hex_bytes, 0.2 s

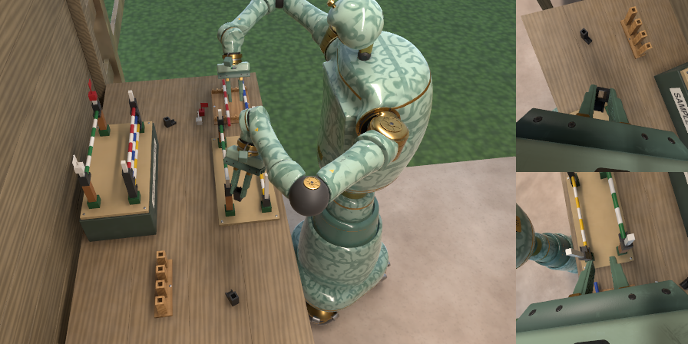R -79 991 1258, 6 87 -50, -99 0 -13, 28. L -55 977 817, -23 87 -44, -90 -1 44, 22. Base. Camera 1188, 0 74 67, 100 0 0

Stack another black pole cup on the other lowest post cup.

5CF76277C800800800BF37207C069E8DE80B65CE19800800800
